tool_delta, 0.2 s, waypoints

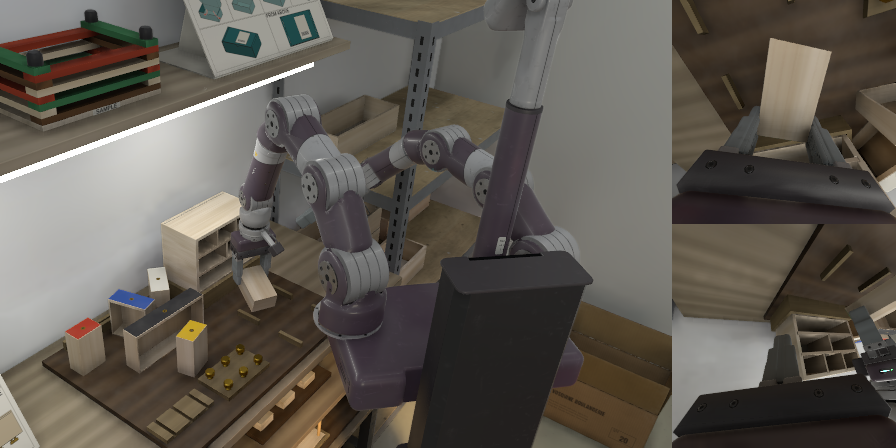R -15 873 1468, -73 69 0, -1 0 -100, 0. L -130 933 1303, -5 100 6, -86 -1 -51, 59. Base. Camera 1042, 4 51 86, 100 -8 0

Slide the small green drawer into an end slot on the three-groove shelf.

R500500500500500500501 L497494491501481495490
